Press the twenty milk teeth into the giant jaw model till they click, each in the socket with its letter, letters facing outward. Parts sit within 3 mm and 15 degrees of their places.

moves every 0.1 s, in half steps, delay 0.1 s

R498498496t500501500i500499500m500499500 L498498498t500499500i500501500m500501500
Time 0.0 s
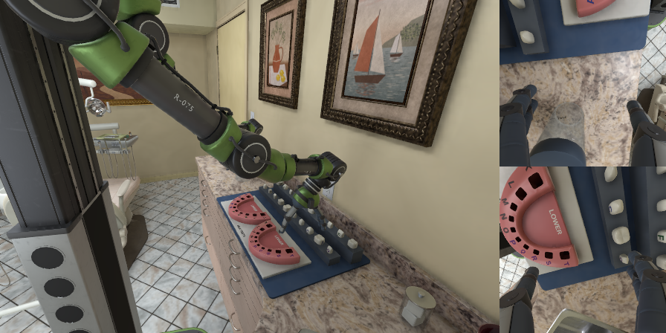C522 R548625415500600500598500520126t500425646i512574647m488574647e496543372 L488625552500600500402500480126t500575645i512426647m488426647e453552488

R502502490504504498500t500505500i500495500m500495500 L506502494502498496500t500495500i500505500m500505500
R512510480508512496500 L516508488504494490500t500495500i500505500m500505500
R526520458518528490500t500504500i500496500m500496500 L540518472510488478500t500495500i500505500m500505500
R544530430530546484500t500504500i500496500m500496500 L566526456514480462500t500495500i500504500m500504500
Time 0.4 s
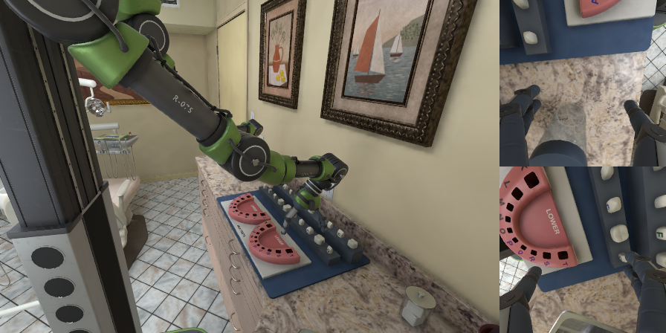C522 R550627413502600504599497514121t500430646i512568647m488568647e496546369 L491627551505600502403505477121t500570646i512432647m488432647e453554486

R552532404538560478500t500504500i500496500m500496500 L588528438514470450500t500497500i500502500m500502500
R554524386544570474500t500504501 L600522424512460442500t500492502i500506501m500506501
R546508376544574470500t500513503i500490502m500490502 L602510412508454438500t500498500i500502500m500502500
R538488372544576470500t500505501i500497501m500497501 L598498404502448434500t500491501i500506501m500506501
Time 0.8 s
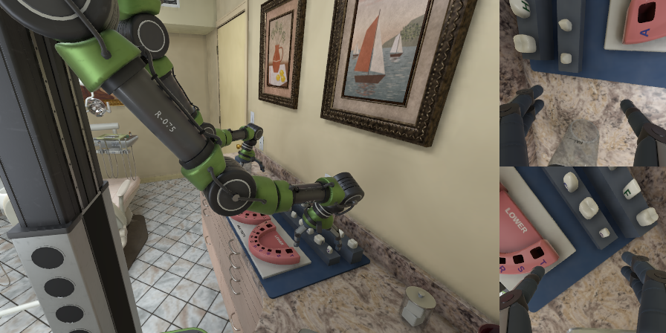C522 R560631396521595523596486474109t500437647i512563647m488563647e485559350 L508631540533593514415536460110t500563647i512437647m488437647e447561475

R524470370544576470500t500512501i500491501m500491501 L588484398492446434500t500502500i500499500m500499500
R512454370542574470500t500497499i500501499m500501499 L578470392484442436500t500503499i500499499m500499499
R498442372540572472500t500492497i500505498m500505498 L568456386474442438500i500498499m500498499
R488430378538568472500t500491498 L554444382466442442500
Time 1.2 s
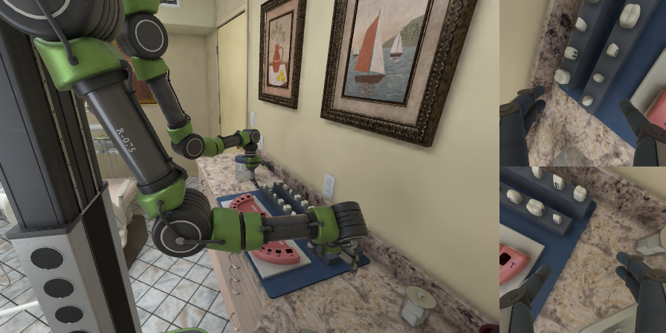C522 R564626378544584530576483437099t500442647i512558648m488558648e470567339 L522628525555580523445556438110t500564646i512437647m488437647e440567464

R480422384536564474500 L540436380458446446500
R472414392534560474500 L528430380450448450500
R466412400532556476500i500501500m500501500 L516424380444452456500
R462410410528550478500 L506420382440456460500
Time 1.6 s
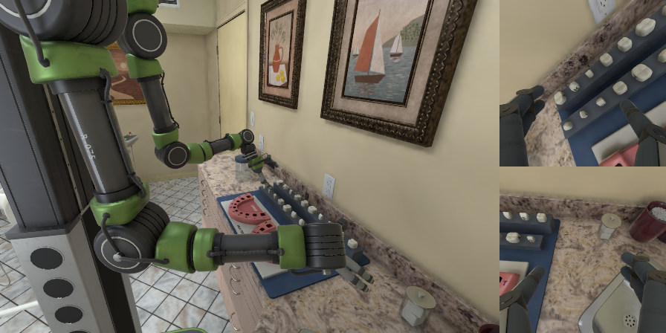C522 R561613358566570526545490411111t500435646i512564646m488564646e449572334 L529617506570567527486549414112t500565646i512436647m488436647e428571451

R464422428524542482500 L498418386438462464500
R472440448516530486500 L490420390438468470500
R482462468510518490500 L488430408446476476500
L488446432458484484500
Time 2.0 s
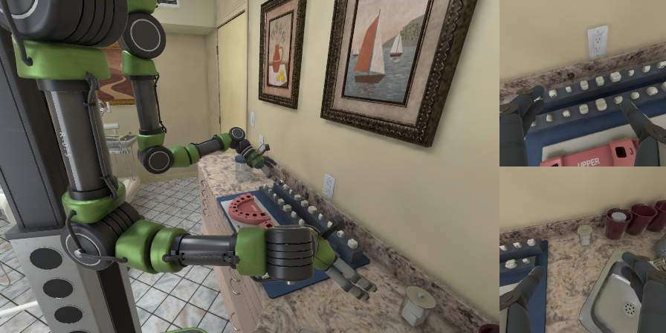C522 R556599346578560517522500402112t500435646i512564646m488564646e432572336 L529602485577560520516512402112t500565646i512436647m488436647e414572440

R496494494502504498500 L492466458474490490500
hold
hold
hold
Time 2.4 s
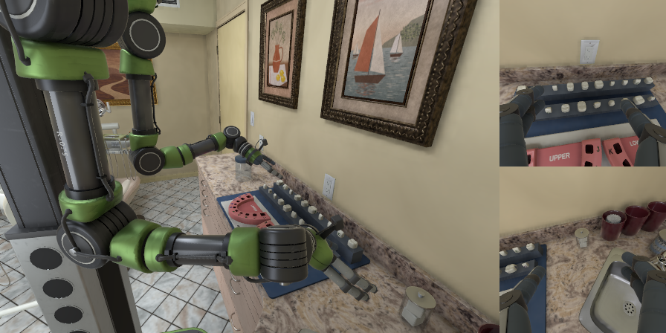C522 R556599345579559516520500402112t500435646i512564646m488564646e431572336 L528598479579559517520501402112t500565646i512436647m488436647e411572437

hold
hold
hold
R496498500
L498498500
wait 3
R498506498e500510500 L496506500e500508500
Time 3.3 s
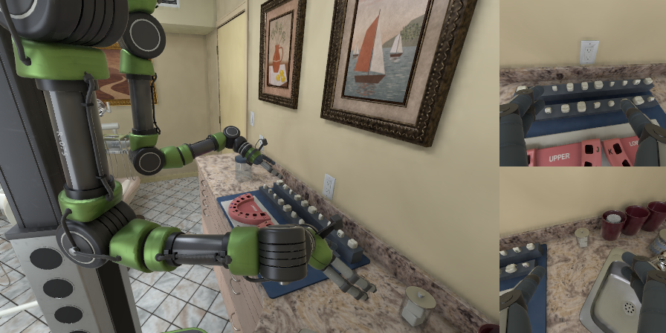C522 R556598345579559516520500402112t500435646i512564646m488564646e431571336 L528598479579559516520500402112t500565646i512436647m488436647e410572437

R498520498e500524500 L496522498e500524500
R498540498e500540500 L498540498e500540500
R498556500e500550500 L498554500e500550500
R498564500e500554500 L498564500e500554500
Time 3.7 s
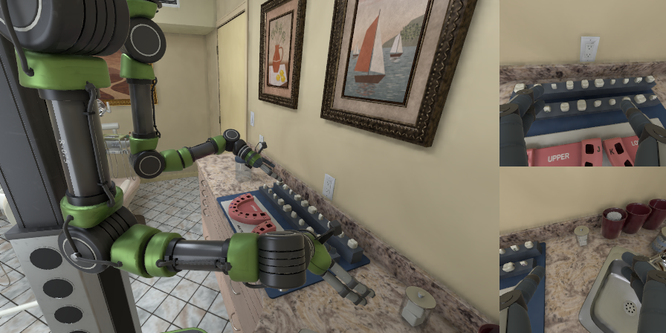C522 R555603345579559516520500402112t500435646i512564646m488564646e431575336 L528603479579559516520500402112t500565646i512436647m488436647e410575437

R498560500e498554500 L498560500e500554500
R498554500e500554500 L498556500e500554500
R498552500e500554500 L498552500e500554500
R498554500e500554500 L498554500e500554500
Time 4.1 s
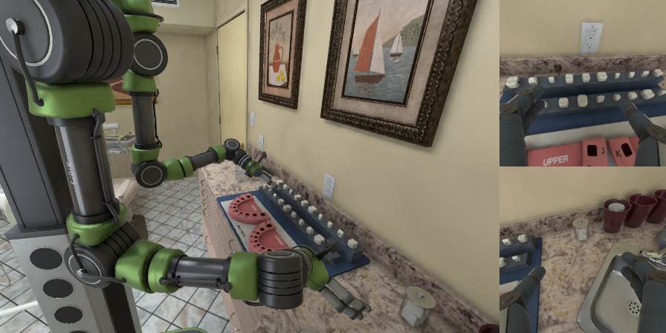C522 R556613345579559516520500402112t500435646i512564646m488564646e431584336 L528613479579559516520501402112t500565646i512436647m488436647e410584437

R498554500e500554500 L498552498e500554500
R498552500e500554500 L498550498e500554500
R498548500e500554500 L498548498e500554500
R498540500e500554500 L498542500e500554500
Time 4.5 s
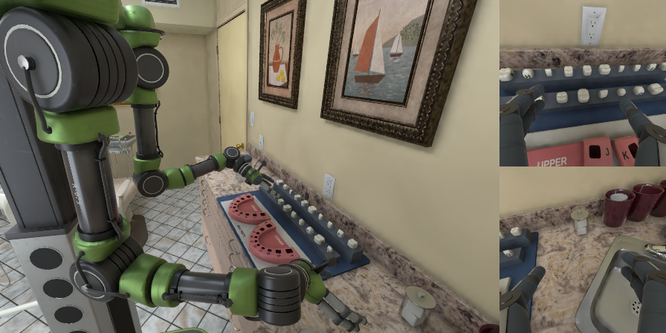C522 R556622345579559516520500402112t500435646i512564646m488564646e431593336 L528622479579559517520500402112t500565646i512436647m488436647e410593437

R498528500e500542500 L498528500e502542500
hold
hold
hold
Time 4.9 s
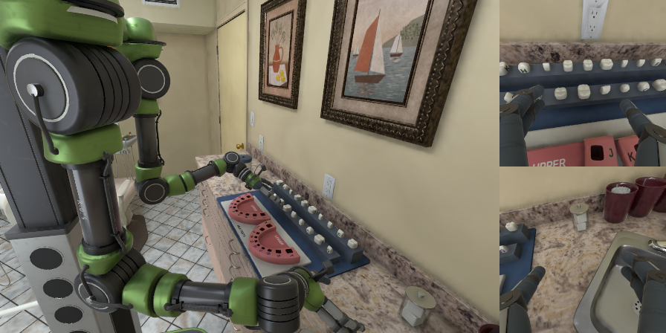C522 R556627345579559516520500402112t500435646i512564646m488564646e431600336 L528627479579559516520500402112t500565646i512436647m488436647e410600437

hold
B500504505
L498500500 B501516517
B502532534
R496496510 B502544547
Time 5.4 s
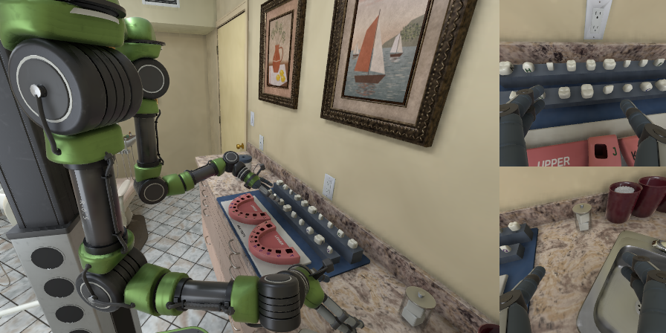C522 R556627349579559518522501402112t500435646i512564646m488564646e431600339 L526626483579559519522501402112t500565646i512436647m488436647e409600440

B501549553
L494502510498500498500 B501546549
B501535537
B501517519
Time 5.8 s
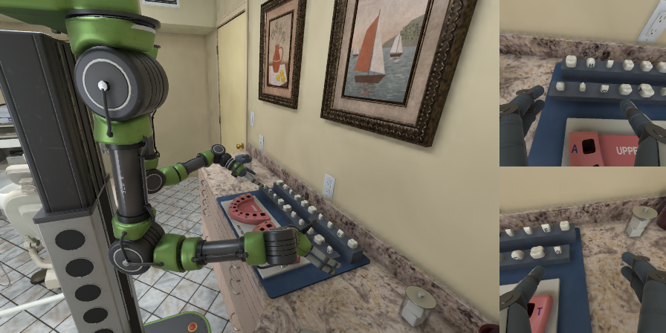C522 R556627392575559529536500407112t500435646i512564646m488564646e434600362 L507627521575559529536500407112t500565646i512436647m488436647e397600458

hold
hold
hold
hold
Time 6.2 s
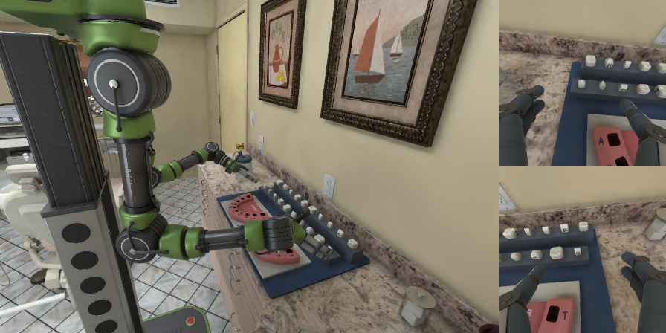C522 R555627399574559532539501408112t500435646i512564646m488564646e434600367 L501626525575559532539500408112t500565646i512436647m488436647e394600461

hold
hold
hold
hold
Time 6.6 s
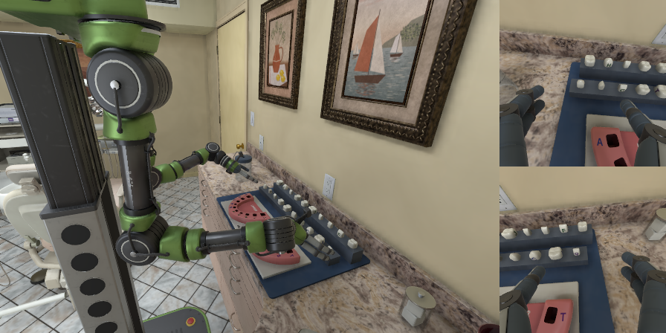C522 R555627400574559532539500408112t500435646i512564646m488564646e434600367 L501627527575559532539500408112t500565646i512436647m488436647e394600462

hold
hold
hold
hold
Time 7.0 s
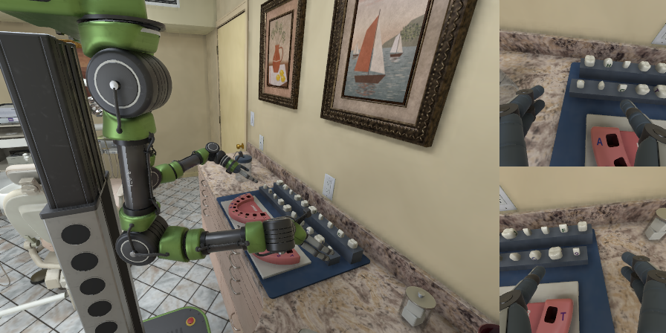C522 R555627399574559532539500408112t500435646i512564646m488564646e434600367 L501627526575559532539500408112t500565646i512436647m488436647e394600462

R504494510496500508500 L504496496498500502500
R514490520492500518500 L512494490496500508500
R536486542484500538500 L530490478494500516500
R554486564476500558500 L546490470490500524500
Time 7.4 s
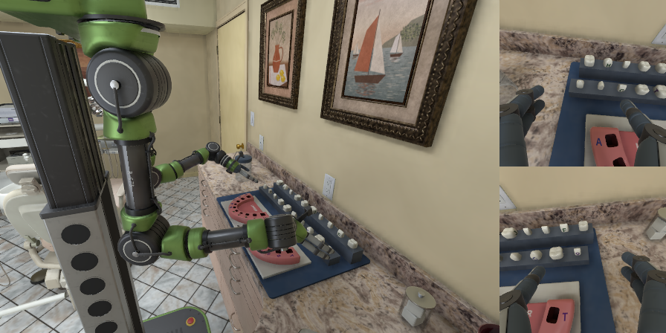C522 R556627401572562531539500408112t500435646i512564646m488564646e437600367 L502626526574560531539500408112t500565646i512436647m488436647e395600462

R572484584470500574500 L560490460488500530500
R578486594466500582500 L568492456486500536500
R578486594466502582500 L574492454484500538500
R574488590466502580500 L574492452482502540500
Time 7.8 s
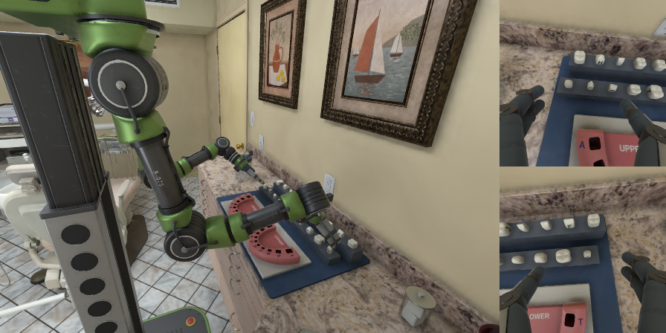C522 R567626415538591517539501408112t500435646i512564646m488564646e476595374 L513625519561575526539500408112t500565646i512436647m488436647e405601472

R564488580470500570500 L574492450482502540500
R554490570474500560500 L574492448482502540500
R540496552480500546500 L576492446484500540500
R526500534486500532500 L580492446482500542500
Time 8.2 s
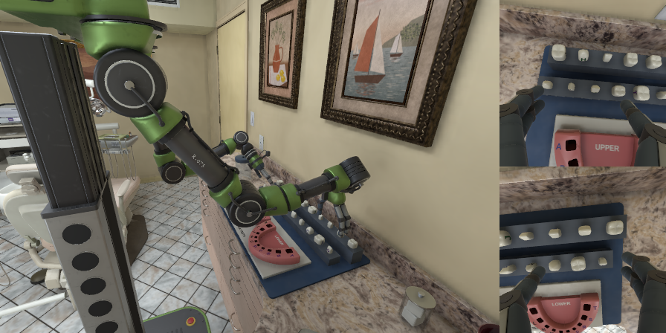C522 R577625427502600501539500408112t500435646i512564646m488564646e500580385 L524625512544588518539500408112t500565646i512436647m488436647e418599478

R512502518494500518500 L582494444482500542500
R502500508498500508500 L582494446482500542500
R498500502 L578494446484502540500
L572494450484502538500
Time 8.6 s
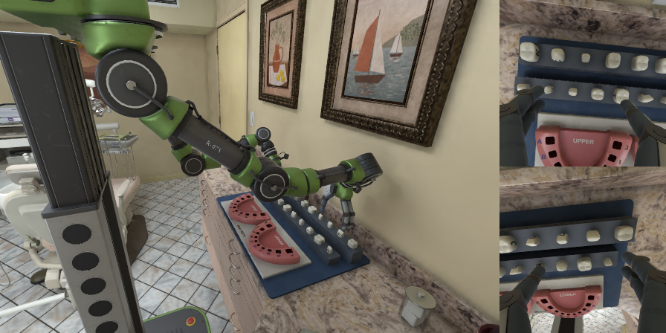C522 R580625432487599495538500408112t500435646i512564646m488564646e512567390 L537625503521597509539500408112t500565646i512436647m488436647e440591484

L566496456486500534500
L558498462486500530500
L550500466488500526500
L542500472490500522500
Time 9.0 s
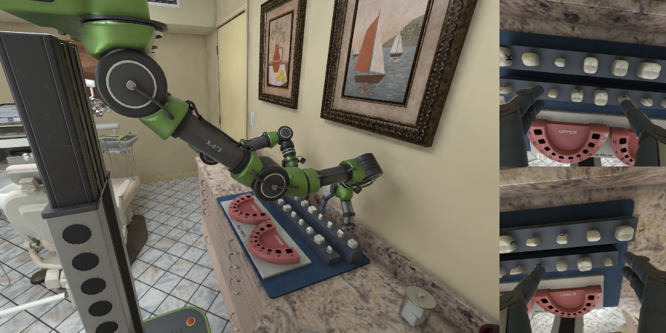C522 R580625432487599495538500408112t500435646i512564646m488564646e512567390 L550625494498600499538500408112t500565646i512436647m488436647e463575486

L532502478492500516500
L520502484496500510500
L508502490498500506500
L502500496
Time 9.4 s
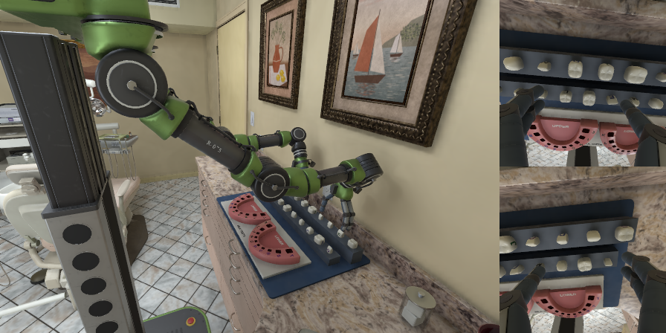C522 R580625432487599495538500408112t500435646i512564646m488564646e512567390 L555625490488599495538500408112t500565646i512436647m488436647e471567487

hold
hold
hold
R492496496500500498500t500504500i500495500m500495500 L492494502t500495500i500505500m500505500
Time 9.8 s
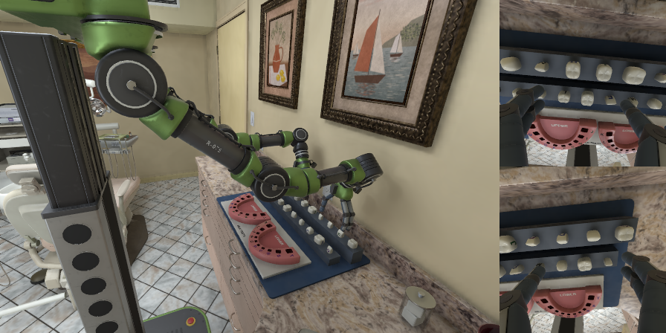C522 R580625432487599495538500408112t500435646i512564646m488564646e512567390 L556625490487599495538500408112t500565646i512436647m488436647e472565487

R486494492t500511500i500488500m500488500 L484488504500500498500t500488500i500512500m500512500
R472494484500500494500t500511500i500488500m500488500 L470480510500498496500t500488500i500512500m500512500
R458496476500500492500t500511500i500488500m500488500 L456474516502498492500t500489500i500512500m500512500
R448500468502500488500t500511500i500488500m500488500 L440466522502496490500t500489500i500512500m500512500
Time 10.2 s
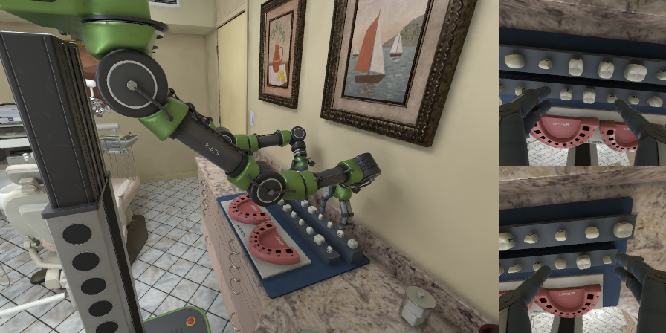C522 R578625430489599495539499408091t500445646i512553646m488553646e509570389 L554624491489599495539500408089t500554646i512447647m488447647e470568487

R450502466502500484500t500511500i500488500m500488500 L428460524504496490500t500489500i500512500m500512500
R482508476502500480500t500511500i500488500m500488500 L420456528504494488500t500489500i500512500m500512500
R524510492502500476500t500511500i500488500m500488500 L416452532504494486500t500499500i500501500m500501500
R566514512502500478500t500512500i500490500m500490500 L414444542506494484500t500492499i500506499m500506499
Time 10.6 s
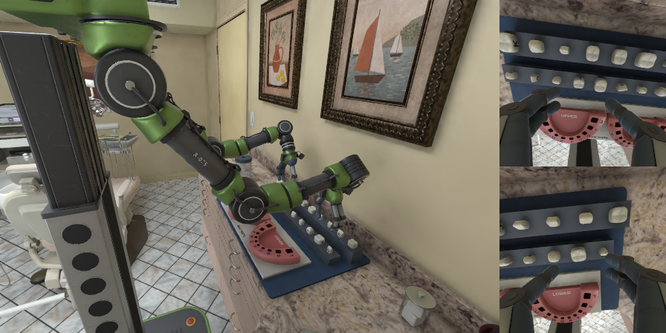C522 R572626425499600496538497408063t500459646i512539646m488539646e498581385 L542617495496600497541499409063t500541646i512461647m488461647e458579487

R588514524502500480500t500507499i500495500m500495500 L416436550508492482500t500497500i500503500m500503500
R578514524500500486500t500503500i500498500m500498500 L426424568510490476500t500495500i500505500m500505500
R554510518500500490500t500506498i500495499m500495499 L442416582510488474500t500492499i500506500m500506500
R526506508t500515497i500489498m500489498 L466414594510490472500t500482496i500514498m500514498
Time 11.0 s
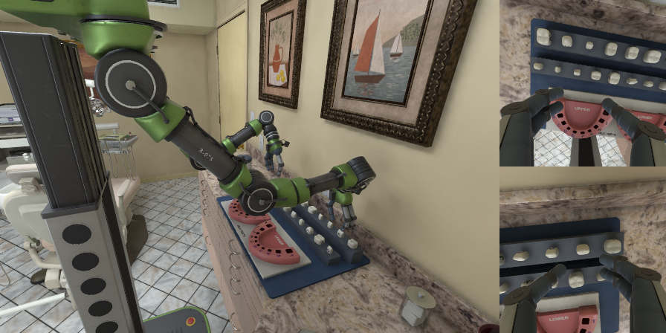C522 R586629429509600497538494408048t500467645i512532647m488532647e504576387 L529606505508600502546498411055t500537646i512465646m488465646e446587487

Rt500504500i500497500m500497500 L490420596512490474500t500501500i500500501m500500501
R500498500t500496501i500502501m500502501 L504440582510492480500t500506501i500496500m500496500
Ri500505501m500505501 L508460560508494486500i500494501m500494501
L506480534i500497500m500497500
